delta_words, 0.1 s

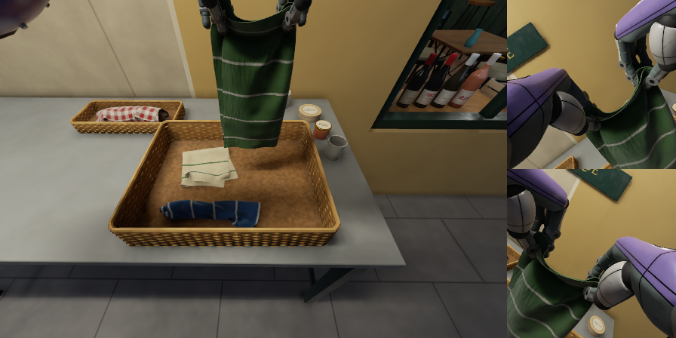R 54 76 375, -15 92 37, -20 -40 90, 0, tips 16 43 122, 21 57 125, 4 55 124, -13 53 122. L -49 76 375, 15 91 38, -19 40 -90, 0, tips 16 -41 125, 22 -54 127, 4 -50 126, -12 -45 120. Base. Head 0 49. Camera 464, 0 75 66, 100 0 0

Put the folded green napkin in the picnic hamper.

R right 0t500507498i500493498m500499500r500500500 L right 0t501482493i498513495m500506497r500500500 B502491500
